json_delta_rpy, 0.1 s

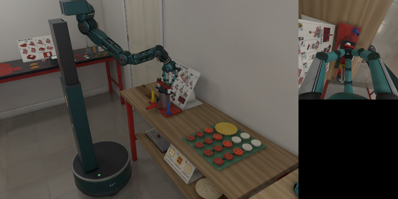R 477 -422 235, -1 1 -100, -97 26 1, 22, tips 0 -19 152, 17 10 152, -16 9 152. Base. Camera -345 -1714 906, 40 79 -46, 88 -48 -5

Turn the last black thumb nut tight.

{"arm": {"position": {"x": 0.3, "y": 0.4, "z": 2.9}, "rotation": {"roll": 0.1, "pitch": -0.2, "yaw": -5.1}}}
